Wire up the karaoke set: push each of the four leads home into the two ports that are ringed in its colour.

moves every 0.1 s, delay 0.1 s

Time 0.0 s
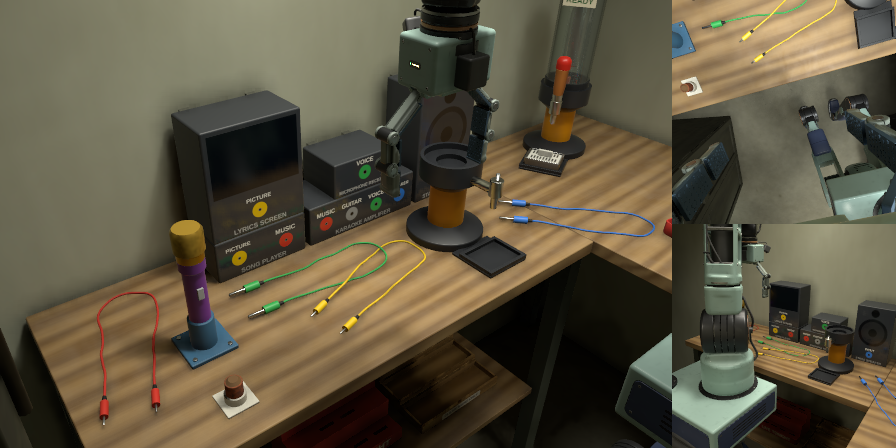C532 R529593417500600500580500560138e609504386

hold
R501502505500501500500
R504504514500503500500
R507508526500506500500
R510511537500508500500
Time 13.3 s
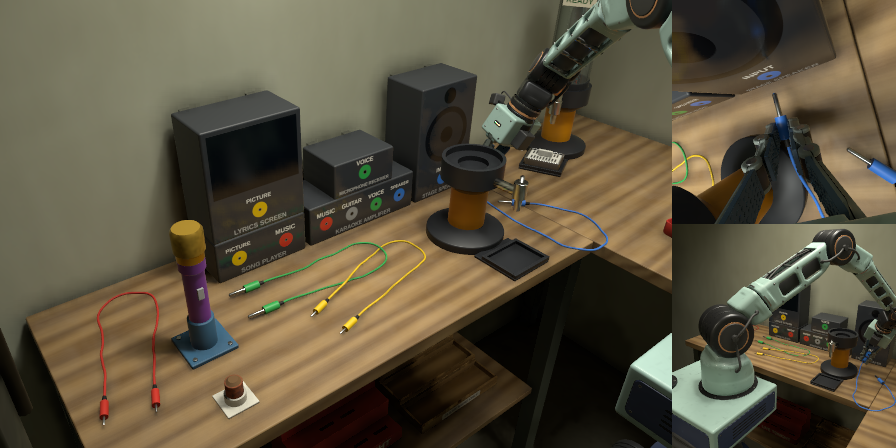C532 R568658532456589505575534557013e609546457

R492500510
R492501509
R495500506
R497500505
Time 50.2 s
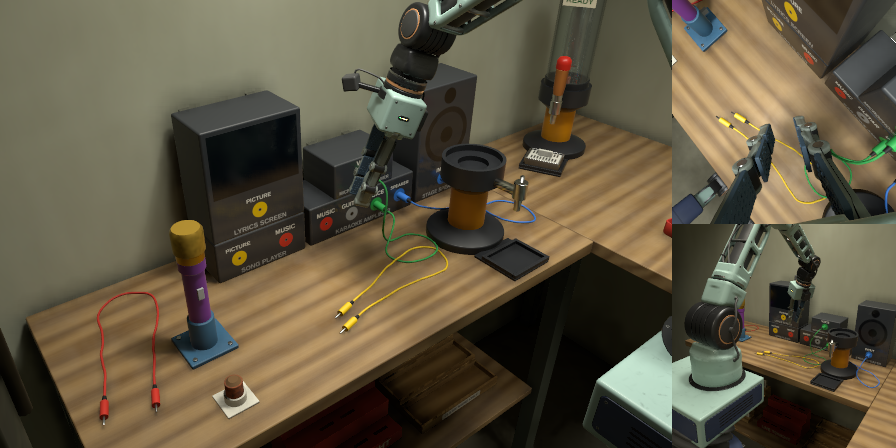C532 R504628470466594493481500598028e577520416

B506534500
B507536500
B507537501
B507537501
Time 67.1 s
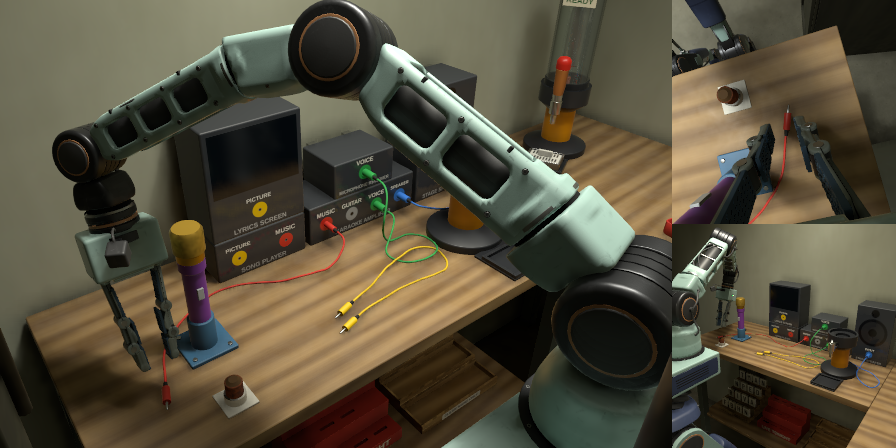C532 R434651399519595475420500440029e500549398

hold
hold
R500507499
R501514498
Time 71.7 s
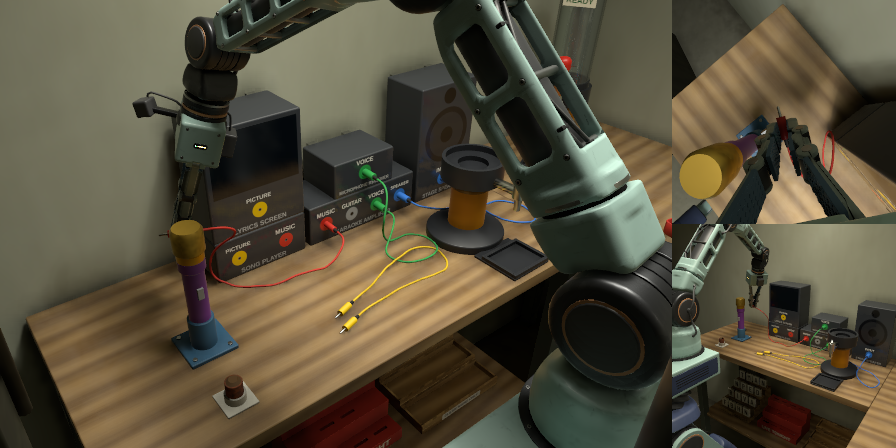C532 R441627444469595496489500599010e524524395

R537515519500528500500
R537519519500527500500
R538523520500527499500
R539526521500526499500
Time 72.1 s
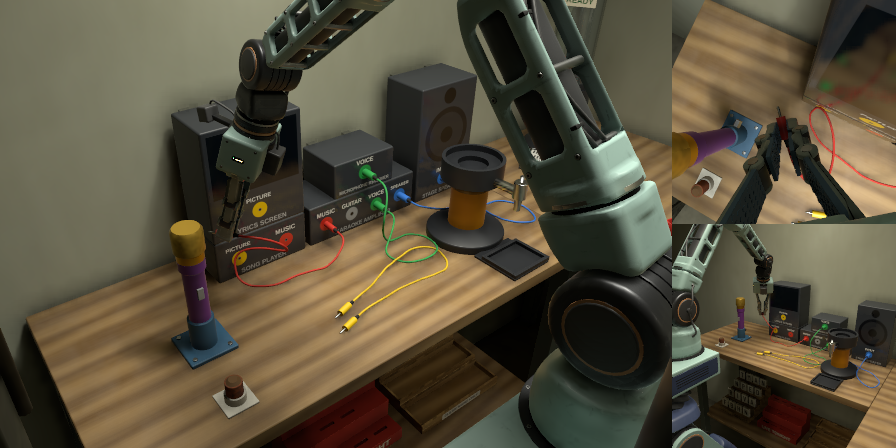C532 R458636453470595509531500595010e528521392

R538529521500525500500e495503501
R537530521500525500500e492506504
R536531521500524499500
R535531521500523499500
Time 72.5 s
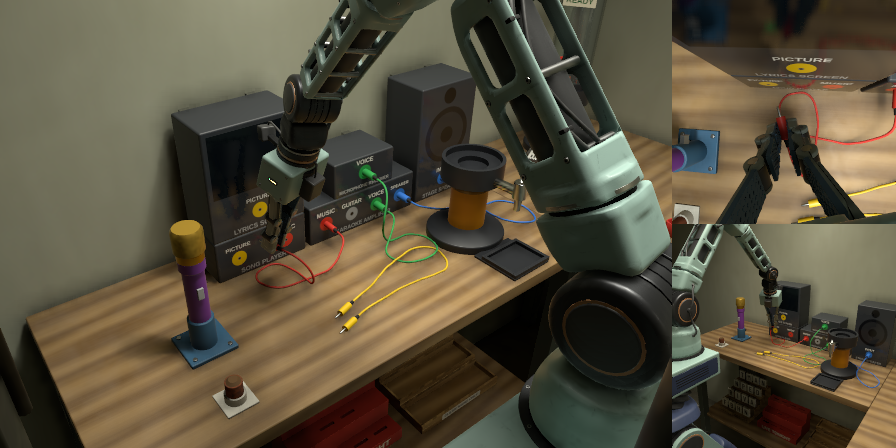C532 R474649462476595519564501577010e526523394

R531529520500521499500
R516518519501513500500
R502509517501506500500
R497503510
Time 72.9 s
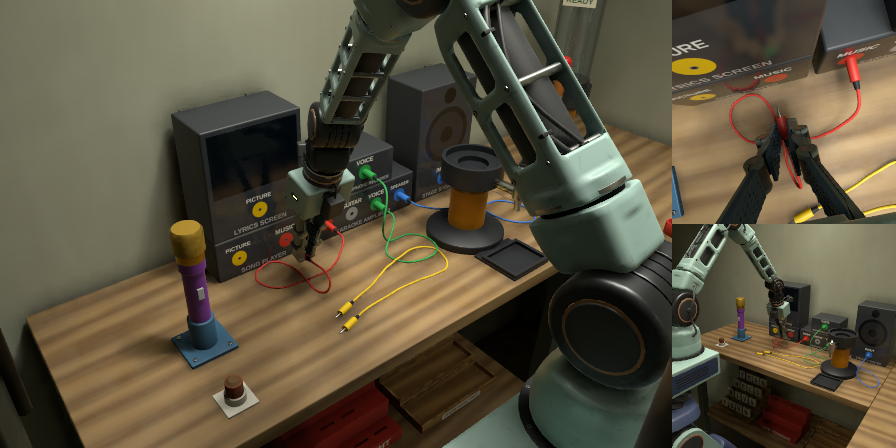C532 R482658471480595524579501561010e522528399

hold
R500499500500500500500
hold
hold
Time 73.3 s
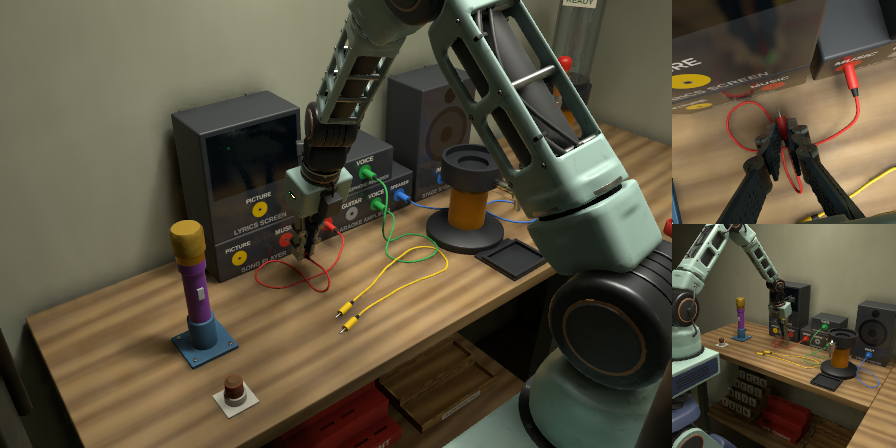C532 R481658472481595524579500561010e522528399

R495500506
R491501512
R492501511
R495500507
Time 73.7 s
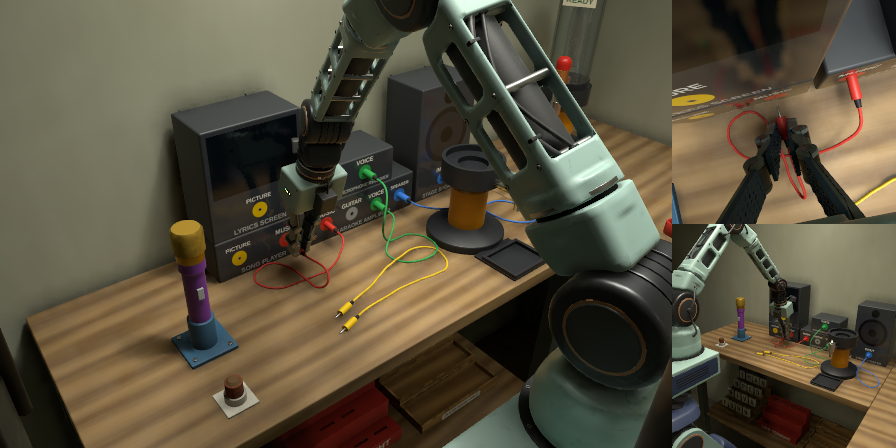C532 R479658475481595524579500561010e520531401

R496499505
R496500505501500501500
R496500505
R496500505
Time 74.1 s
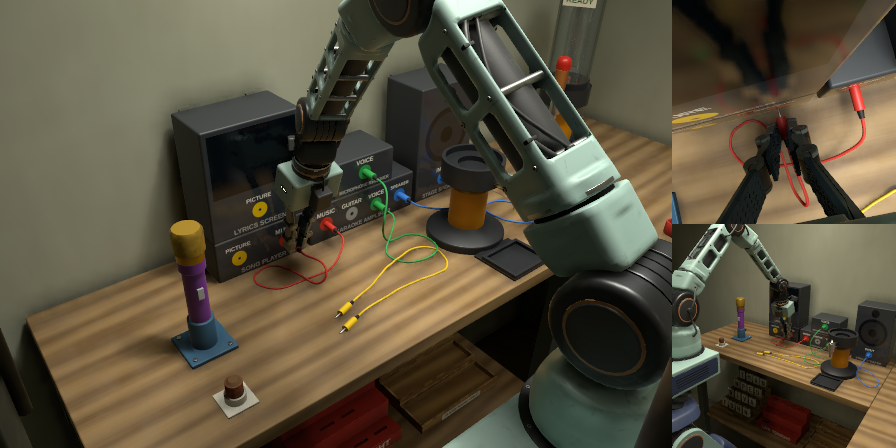C532 R477658477480595525579501561010e519532402

hold
R497499502501500500500
hold
hold
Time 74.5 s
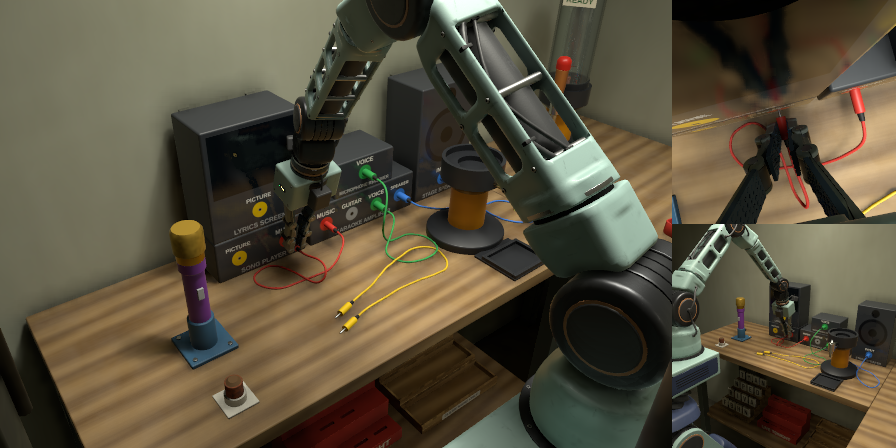C532 R477658478481595525580500561010e518533402

R495499506501500501500
R492499509
R492499510502500502500
R490498512
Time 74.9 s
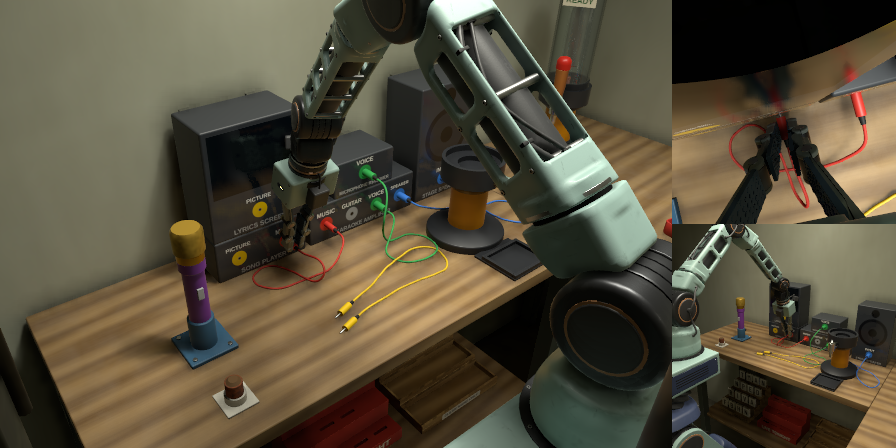C532 R476658479481595524580500560010e518534403

R489498513503500502500
R490497512
R491497512504500503500
hold
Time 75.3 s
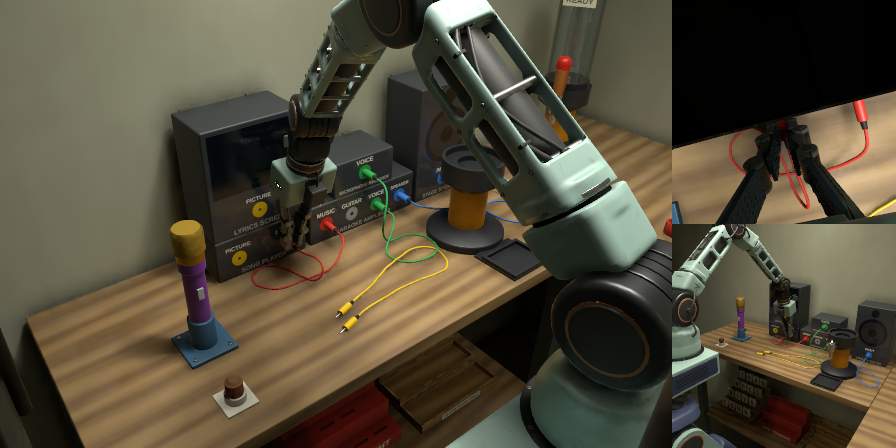C532 R475658480481595524580501560011e517535403

hold
R496499504502500501500
R500499499501500500500
R501500498
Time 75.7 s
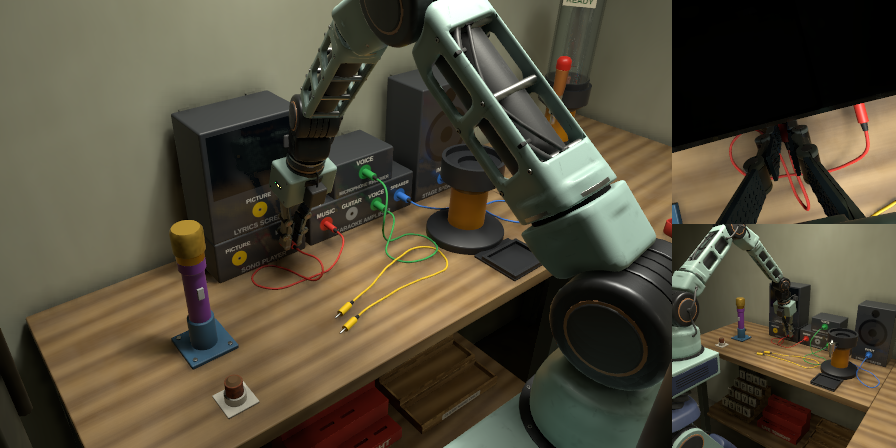C532 R475658480481595525580500560010e518534403

hold
hold
R500500499499500499515
hold
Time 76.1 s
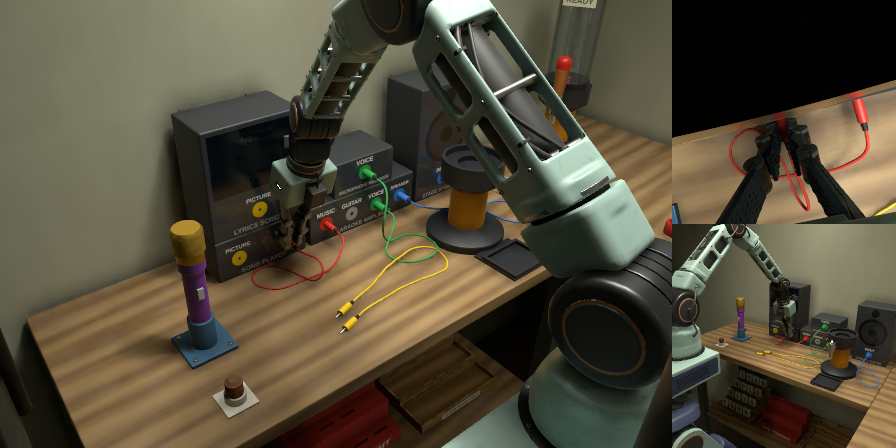C532 R475658480481595525580500560010e517534403

hold
hold
hold
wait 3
R502490497500500500503
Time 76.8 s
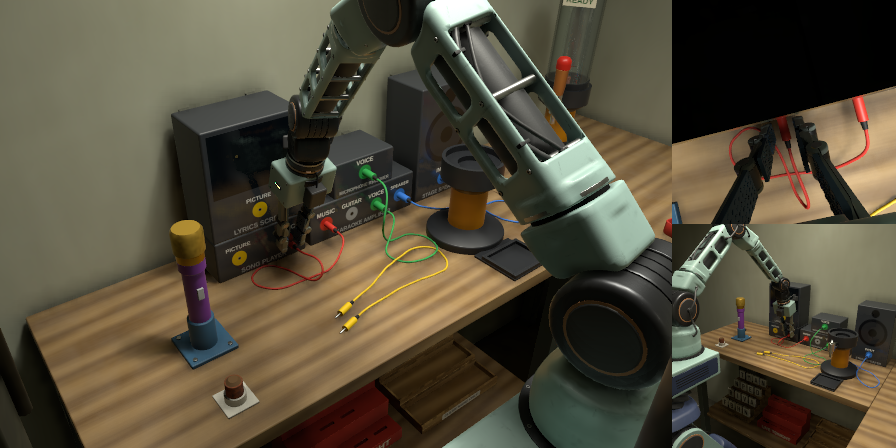C532 R475658480482595524580500560026e517534403

R505480494500498500500
R510473488500490501500
R514474483500481500500
R516481482500475500500
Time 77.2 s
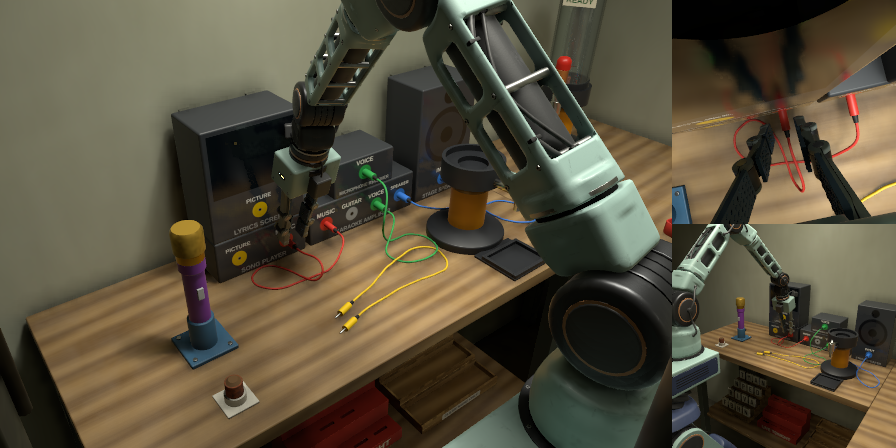C532 R478649476479595523573500568029e526526399

R515491482500471500500
R515498483499469500500
R514499483499469500500
R514500482499470500500
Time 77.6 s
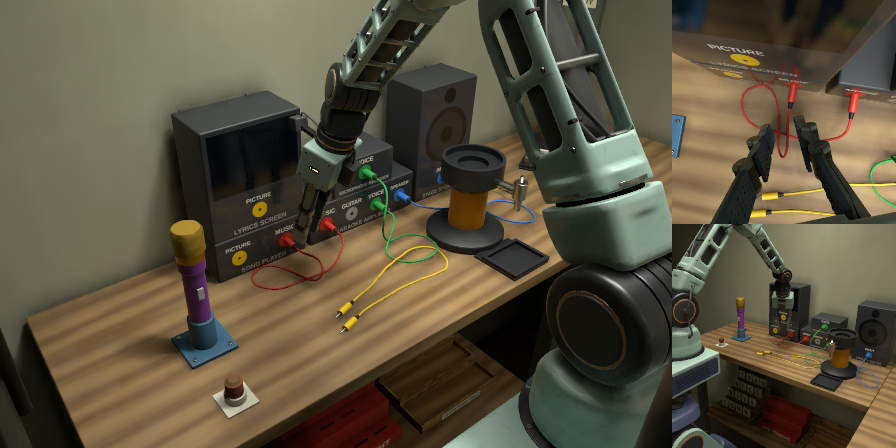C532 R485645468471595512537500593029e540522402

R513501482500470500500e517500507
R513503483500469500500
R513505483500469500500
R514506484499469500500
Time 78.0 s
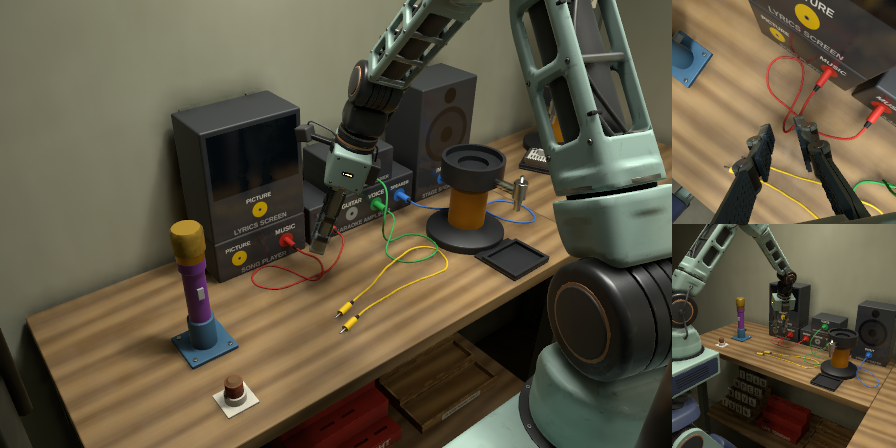C532 R491646460469595498491499600029e547522405

R513506483499469500500
R512506484500469500500
R512506484500469500500
R512506484500471499500
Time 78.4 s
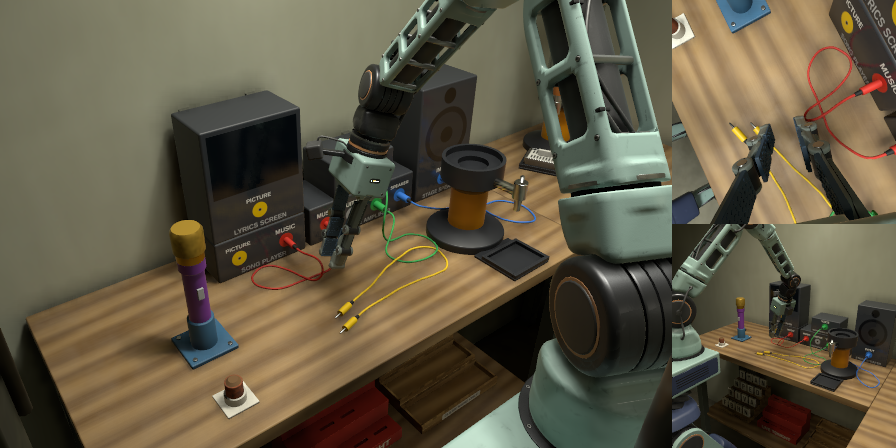C532 R497649453473595484446499584029e552524409

R510506485500473499500
R508505489500478500500
R506503493500486500500
R503501496500493500500
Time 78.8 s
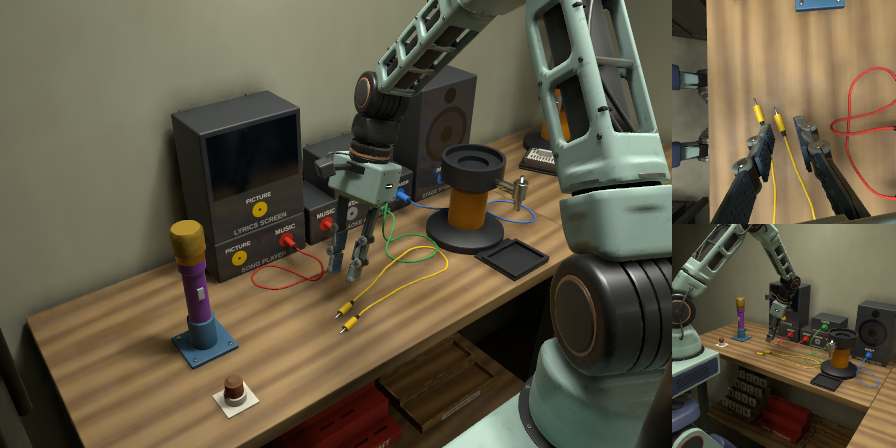C532 R501651448481595476421500561029e552526411

hold
hold
hold
R498510500
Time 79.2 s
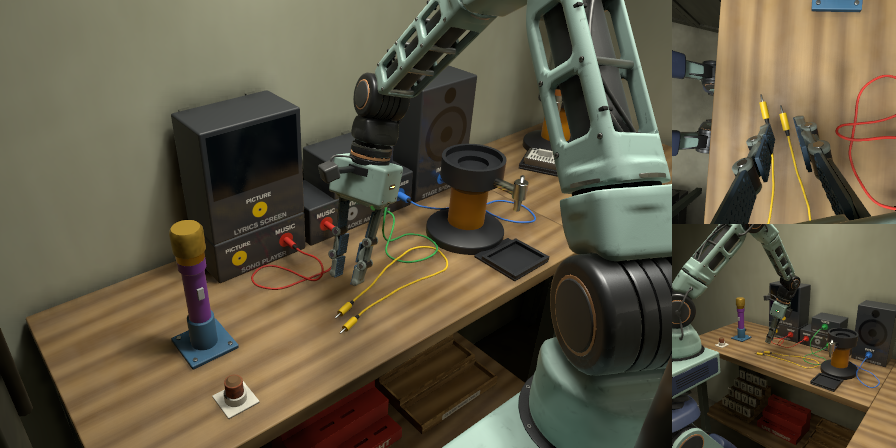C532 R501651447482595475417499556029e553526411

R497519500500501500500
R496525500500502500500
R496524500
R498522500500501500500
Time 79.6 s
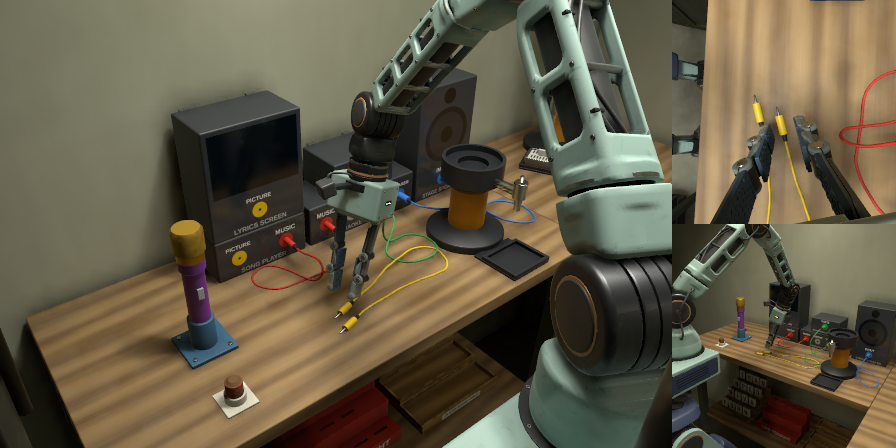C532 R500661446482595475418500558029e551531416

R500519500
R503512498
R504506497
R504502497
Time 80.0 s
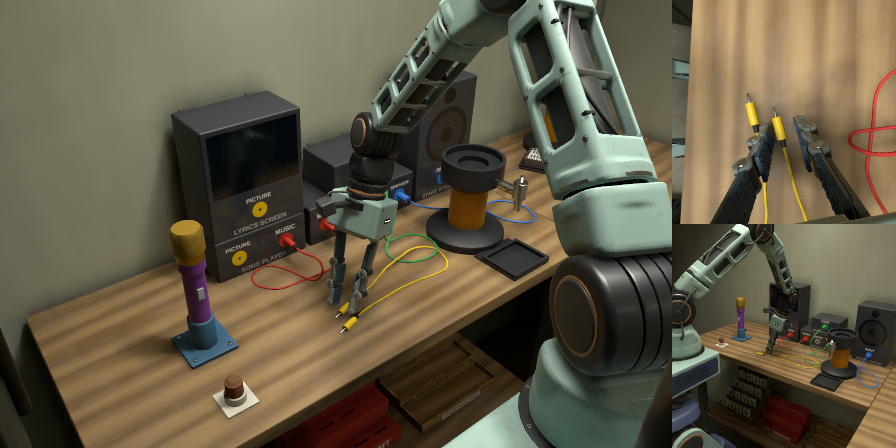C532 R500666446481595475419499558029e550534419

hold
hold
hold
R502502499499500499490
R501502499499500499490
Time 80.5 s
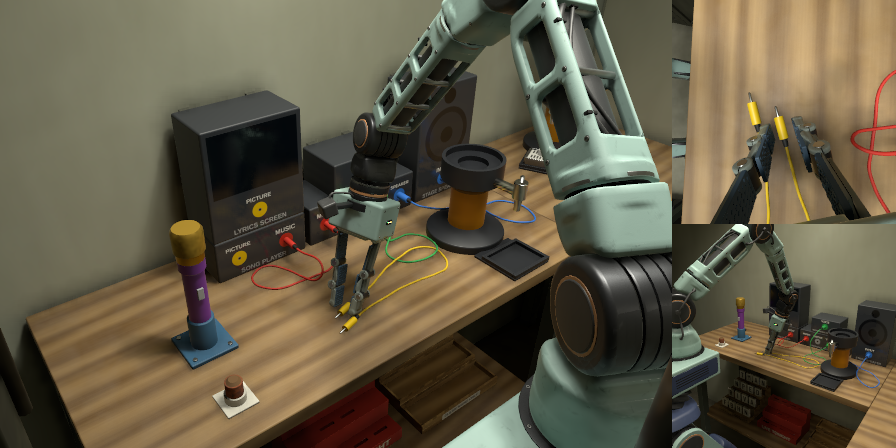C532 R501666446481595475419499558028e551533419

R501502499500500500490
R501502499500500500479
hold
hold
